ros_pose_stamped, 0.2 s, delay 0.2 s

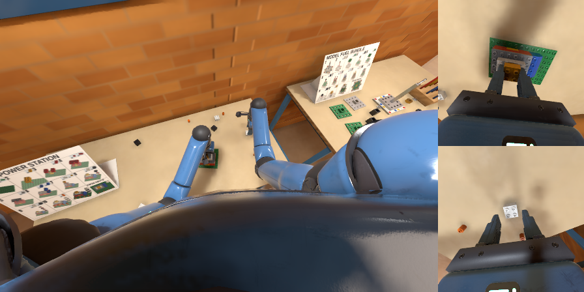R 531 -309 797, 0 0 -100, 97 -23 0, 47. L 406 -10 836, 0 0 -100, 27 96 0, 30. Base. Camera 90 -13 1582, 42 -9 -90, -22 -98 0
right_pose: {position: {x: 0.5313, y: -0.3092, z: 0.7968}, orientation: {x: 0.784, y: 0.620, z: 0.002, w: 0.000}}
right_gripper: {position: 0.0467}
left_pose: {position: {x: 0.4058, y: -0.0102, z: 0.8361}, orientation: {x: -0.136, y: -0.991, z: 0.000, w: 0.001}}
left_gripper: {position: 0.0304}
base: {forward: 0.0000, left: 0.0000, turn_left: 0.000}

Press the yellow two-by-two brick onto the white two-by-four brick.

left_pose: {position: {x: 0.4061, y: -0.0111, z: 0.8350}, orientation: {x: -0.138, y: -0.990, z: 0.000, w: 0.001}}
left_gripper: {position: 0.0000}
base: {forward: 0.0001, left: -0.0001, turn_left: 0.000}
